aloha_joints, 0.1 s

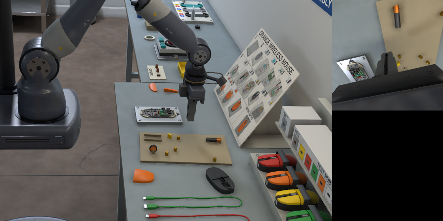R joints 1 44 87 0 50 -3, 527 -11 877, -1 0 -100, 3 -100 0, 4. Torso joints 503. Base. Camera 176 -1511 1697, 16 87 -46, 99 -14 8
[0.023, 0.765, 1.510, -0.005, 0.870, -0.052, 0.04, 0.503, 0.000, 0.000, 0.000]

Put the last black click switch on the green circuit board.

[-0.090, 0.716, 1.603, -0.003, 0.829, 0.079, 0.00, 0.503, 0.000, 0.000, 0.000]
